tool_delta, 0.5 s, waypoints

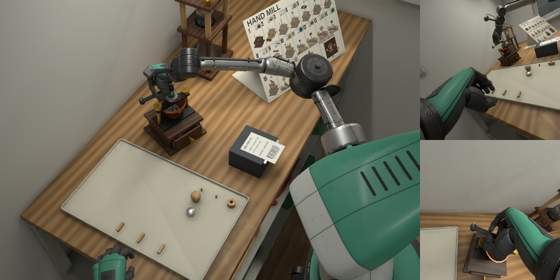R -169 959 942, -24 97 -11, -49 -2 87, 1, tips 17 34 107, 18 57 108, 7 44 63, -10 43 57, -22 42 51. L -201 1036 453, 13 83 54, 20 51 -84, 16, tips 15 -32 124, 21 -62 125, 4 -62 125, -13 -63 122, -28 -65 109. Base. Camera 2004, -1 78 63, 100 1 0

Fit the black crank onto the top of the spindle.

R500500500500500500505t500497500i500505500m500500501r500500501l501500500 L500500500500500500501t500500500i500500500m500499500r500499500l500501500 B500500500
